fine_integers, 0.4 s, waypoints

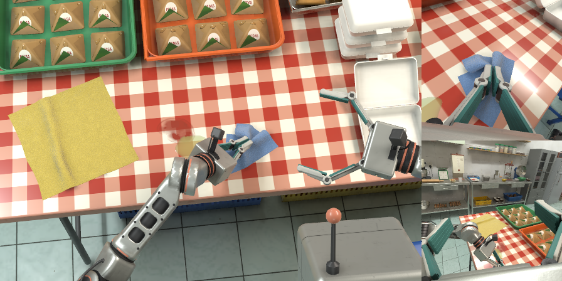R 515 4 1208, 43 90 -7, 87 -39 29, 144. L 672 96 805, 51 -62 -60, -77 -64 0, 2. Camera -47 256 2469, 40 -4 -91, -11 -99 0
51474,414,120775,-14884,-12860,-16803,14389,67196,9584,80507,22711,-10728,11390,235

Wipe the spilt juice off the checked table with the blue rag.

51504,400,120728,-14895,-12853,-16800,14393,67223,10787,80407,22779,-10638,11424,92
